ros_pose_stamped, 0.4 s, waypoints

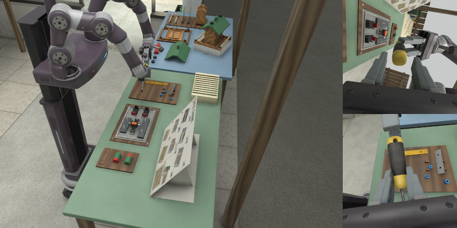R 362 88 198, -9 78 -62, 99 13 3, 26. L 350 181 215, 13 -95 -28, 2 -28 96, 48. Base. Camera 701 -1195 1074, -10 74 -66, 98 17 5
right_pose: {position: {x: 0.3616, y: 0.0880, z: 0.1979}, orientation: {x: -0.589, y: -0.682, z: -0.295, w: 0.317}}
right_gripper: {position: 0.0265}
left_pose: {position: {x: 0.3495, y: 0.1810, z: 0.2154}, orientation: {x: 0.798, y: 0.047, z: 0.049, w: 0.599}}
left_gripper: {position: 0.0484}
base: {forward: 0.0000, left: 0.0000, turn_left: 0.000}

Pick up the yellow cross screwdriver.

right_pose: {position: {x: 0.3616, y: 0.0878, z: 0.1981}, orientation: {x: -0.589, y: -0.682, z: -0.295, w: 0.318}}
right_gripper: {position: 0.0188}
left_pose: {position: {x: 0.3552, y: 0.1382, z: 0.2013}, orientation: {x: 0.798, y: 0.046, z: 0.051, w: 0.599}}
base: {forward: 0.0000, left: 0.0001, turn_left: 0.000}
